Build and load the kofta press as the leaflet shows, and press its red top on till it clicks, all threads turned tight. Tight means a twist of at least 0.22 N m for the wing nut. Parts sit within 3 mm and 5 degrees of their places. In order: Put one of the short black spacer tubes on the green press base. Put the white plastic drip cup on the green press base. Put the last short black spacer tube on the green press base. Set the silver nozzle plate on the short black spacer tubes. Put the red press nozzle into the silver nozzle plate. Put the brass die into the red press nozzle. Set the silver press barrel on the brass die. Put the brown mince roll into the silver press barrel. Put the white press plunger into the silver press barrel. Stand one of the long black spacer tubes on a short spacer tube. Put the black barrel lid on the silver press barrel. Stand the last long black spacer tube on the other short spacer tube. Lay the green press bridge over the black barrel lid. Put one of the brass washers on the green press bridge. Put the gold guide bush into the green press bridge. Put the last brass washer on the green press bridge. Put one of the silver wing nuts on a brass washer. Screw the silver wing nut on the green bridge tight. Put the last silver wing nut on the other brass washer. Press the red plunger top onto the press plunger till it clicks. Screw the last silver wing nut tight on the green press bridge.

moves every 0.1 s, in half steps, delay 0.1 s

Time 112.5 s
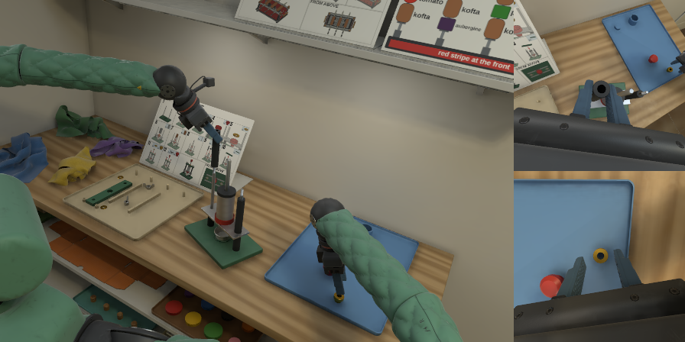C530 R580700457533594490472499404044e590640339 L489634525560576524537500407021e331590489

L498540498e511512512
L498558498e512518518
L498572498e514520519
L497580497e516520519
L497584497e518520519
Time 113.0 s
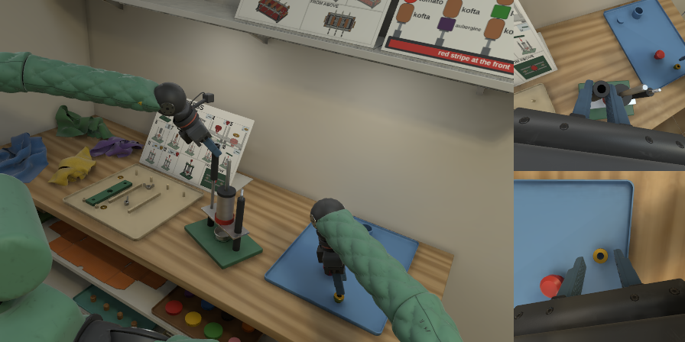C530 R580700457533594490472499404044e590640339 L489649525560576524537500407021e332592492

L497580497e520520518
L498572498e520518518
L498560498e520516516
L497540497e517514515
L497522497e515512511
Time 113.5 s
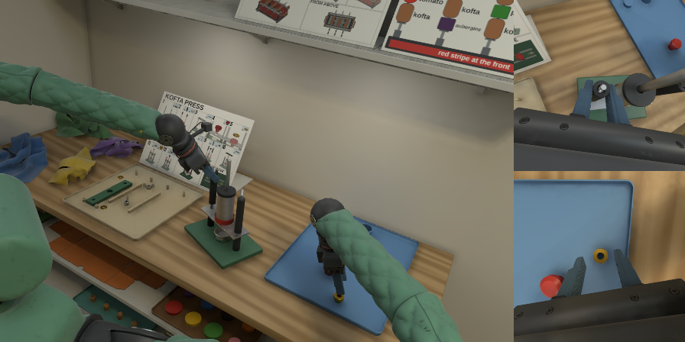C530 R580700457533594490472499404044e590640339 L489669525560576524537500407021e335595494

Le512510510
L498500498
hold
hold
L498498498500500500512
hold
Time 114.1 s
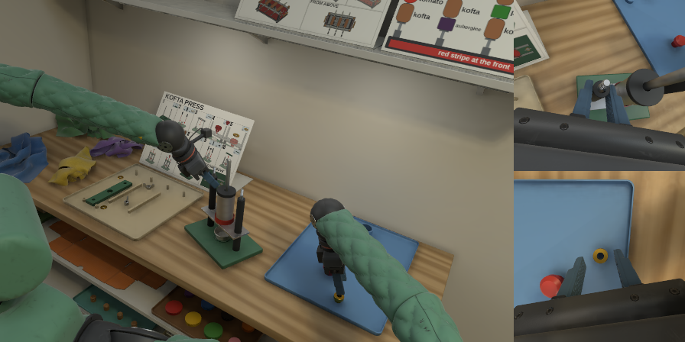C530 R580700457533594490472499404044e590640339 L489671525560576524537500407022e335595494

hold
hold
L493490495
L484478493
L464470494498498500500
L440470497498494502500e458492487
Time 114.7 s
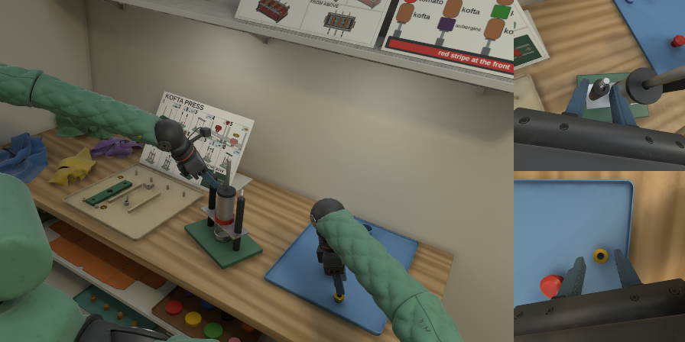C530 R580700457533594490472499404044e590640339 L487668524560576524538500407033e331594493

L418484508499488504500e449488480
L409510522497484507500e450494484
L405532535495482507516e453502492
L404540539495480507500
L404540537495480507500
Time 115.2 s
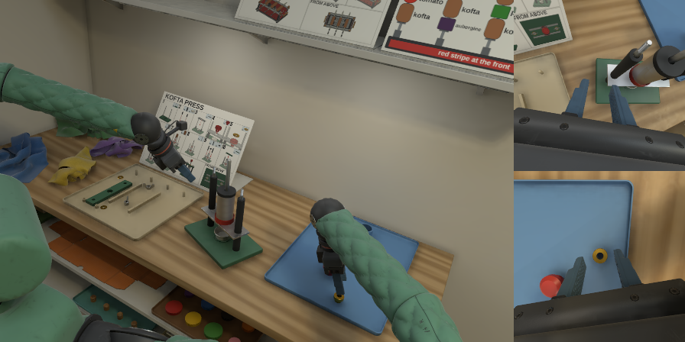C530 R580700456533594490472500404044e590640339 L465670530553580529549499413033e315592488

L401540536495480507500
L404538537495480507500e461506492
L404540537495480507500
L406540537495480507500
L402542540495480507500
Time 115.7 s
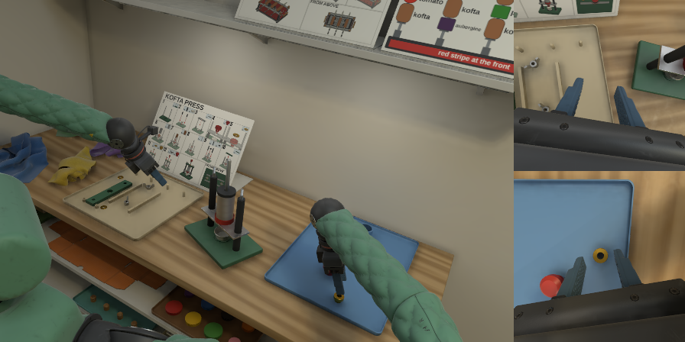C530 R580700456533594490472500404044e590640339 L440682540542584534564499423049e301594484

L404542539495480507500e455534508
L404540539495480507500e448548513
L405540541493480508500e441566521
L407538543493480506500e441570521
L409540542495480505500e452556513
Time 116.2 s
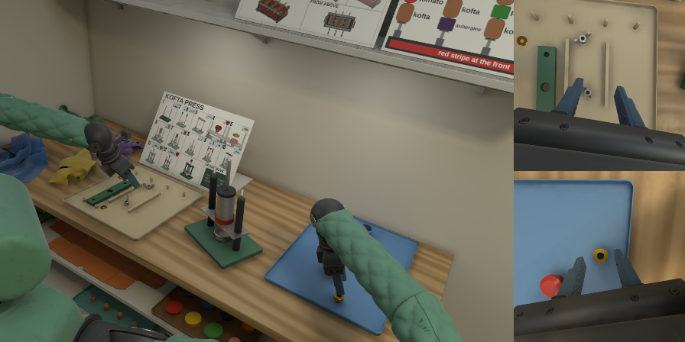C530 R580700457533594490472500404044e590640339 L415693551531588536577499436049e284607486

L412538539495480505500e450564513
L427530532495484505500e460558513
L448522524497490503500e481532508
L470510515498494502500e495512505
Le501506506
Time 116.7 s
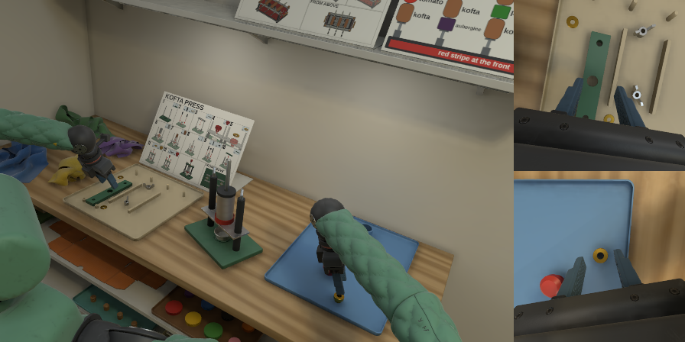C530 R580700457533594490472499404044e590640339 L396702560523591536585500448049e274617487

L496498499
L498498498
hold
hold
L500508498
L500518498
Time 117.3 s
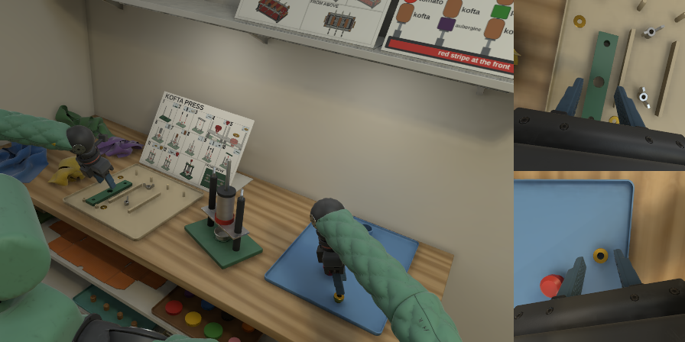C530 R580700457533594490472499404044e590640339 L396702561522591536586500448049e274618487

L498532498e500532520
L498538498e493550526
L498534500
L498522500
hold
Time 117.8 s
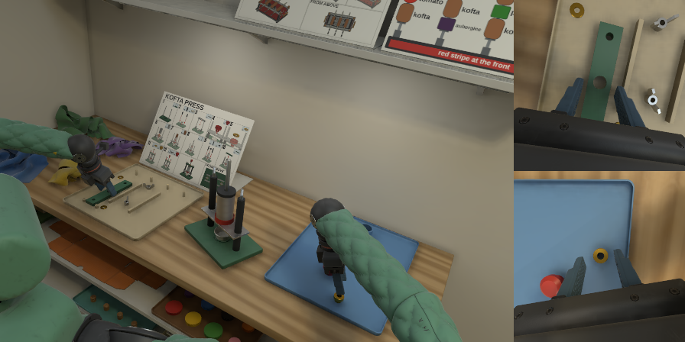C530 R580700457533594490472499404044e590640339 L396711561522591536585500448049e273625491

L497500497
hold
L498498498500500498479
hold
hold
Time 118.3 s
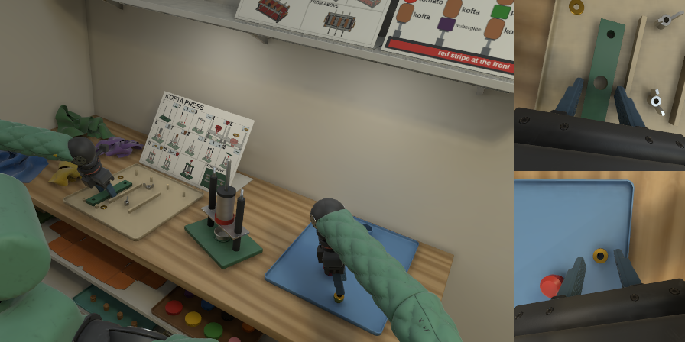C530 R580700457533594490472499404044e590640339 L396712561522591536585500448049e273626491

hold
hold
hold
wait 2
L498482498
L502462498500502500500
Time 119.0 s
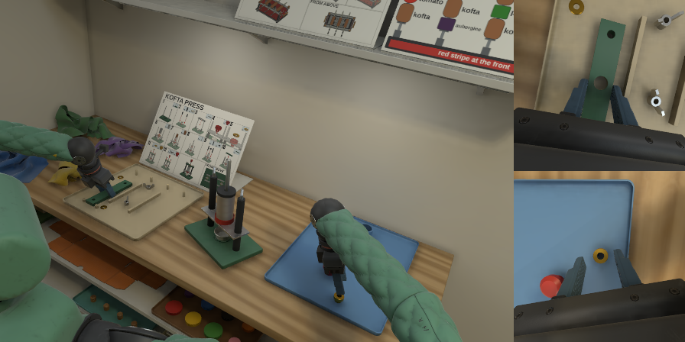C530 R580700457533594490472499404044e590640339 L396711561522591536585500448036e273626491

L516440488502510500500
L534426476502522500500
L550424467500530500500e521480504
L558426465500534500500e528480508
L559430463500536500500e529488512
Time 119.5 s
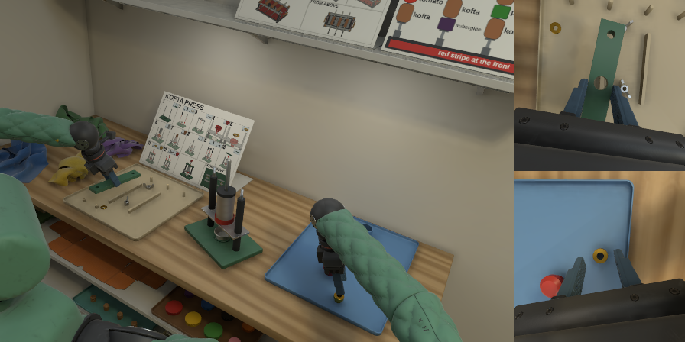C530 R580700456533594490472499404044e590640339 L406694555529591531573500432036e275620489

L561432460500538498500e530492514
L561430460500538498500
L559430463500536498500
L561434460500536498500
L561434460500536500500
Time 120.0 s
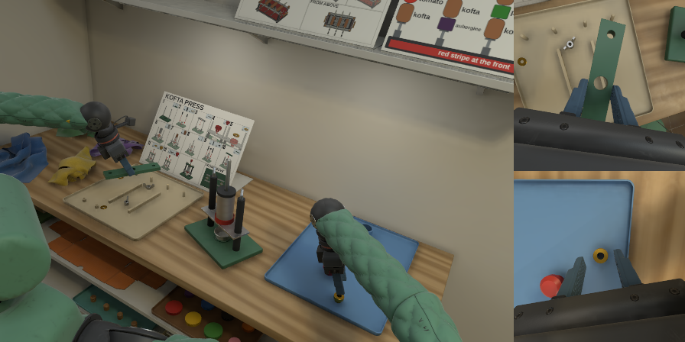C530 R580700457533594490472499404044e590640339 L423676545538591519546499411036e283618492

L561432460502536500500e548492522
L561434460500536498500e550492522
L562434458500538498500e555494525
L561436458500538500500e559496526
L562434458500536498500e563496527
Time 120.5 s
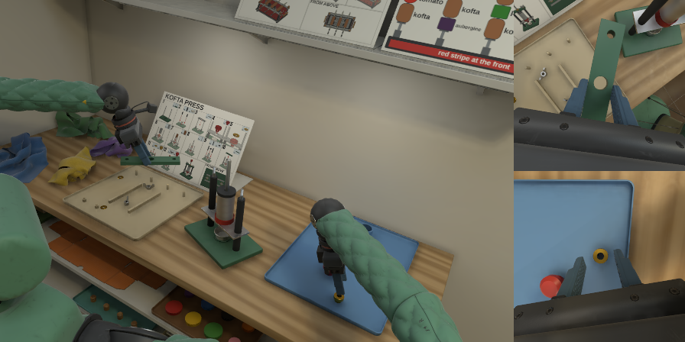C530 R580700457533594490472499404044e590640339 L440659534542591505513500401036e295615497

L563436460500536498500e567498526
L562436458500536498500e571498526
L564436457500538500500e577498524
L563440460500538500500e579498524
L563446462500536498500e583502525
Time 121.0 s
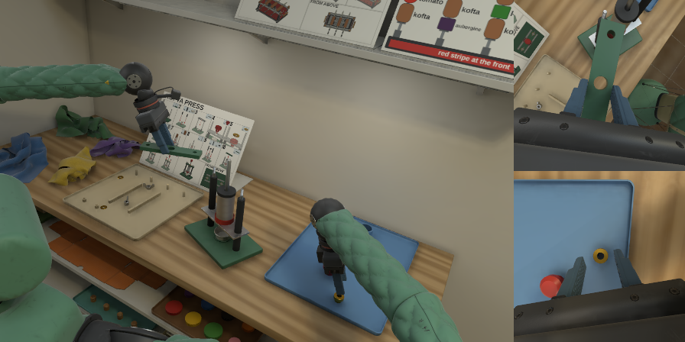C530 R580700457533594490472499404044e590640339 L457644524541591491479499402036e312613502

L566452463500536498500e587504524
R498496498 L565460468500536498500e591506521
L567468469500538500500
L570474473500538500500
L571484477500536498500
